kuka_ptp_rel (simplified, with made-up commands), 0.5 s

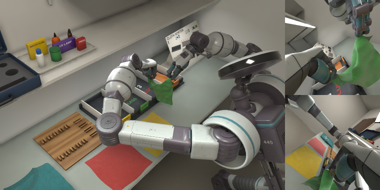R joints 113 58 -57 128 107 -57 -25, 571 -59 267, 24 27 -93, -2 96 27, 0, tips 20 45 152, 26 58 153, 6 59 153. L joints 120 37 -77 98 114 -53 -35, 733 -63 186, 4 -28 -96, -3 96 -29, 0, tips 22 -51 153, 31 -67 155, 6 -62 153. Torso joints 310. Base. Camera -143 965 1131, 53 -57 -63, -72 -69 2

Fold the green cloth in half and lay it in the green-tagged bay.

R: PTP_REL {A1 -1.16, A2 -3.14, A3 -0.42, A4 -5.00, A5 -2.65, A6 3.01, A7 -3.80}
L: PTP_REL {A1 -0.72, A2 -2.60, A3 1.43, A4 -8.73, A5 3.01, A6 -3.32, A7 -6.90}
